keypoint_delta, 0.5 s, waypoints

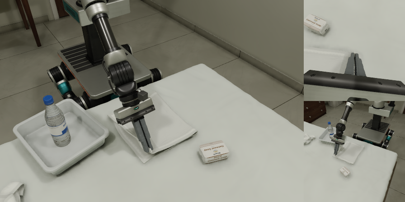R -40 758 642, 29 86 -43, -83 0 -55, 4. Camera 1304, -2 65 76, 100 3 0

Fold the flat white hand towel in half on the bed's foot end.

R496518492522500515479500486
